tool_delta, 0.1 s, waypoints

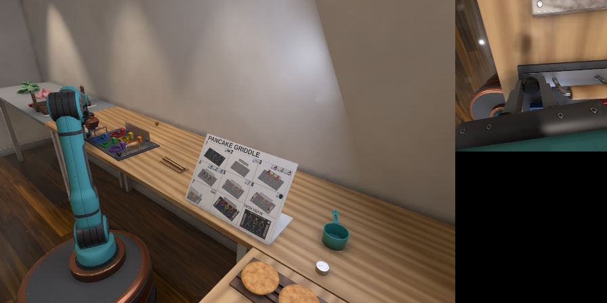R -872 660 1573, 0 100 0, 52 0 85, 28. Base. Camera 695, 1 43 90, 100 -3 0

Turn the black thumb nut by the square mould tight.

R499500500500500547472 B500501500
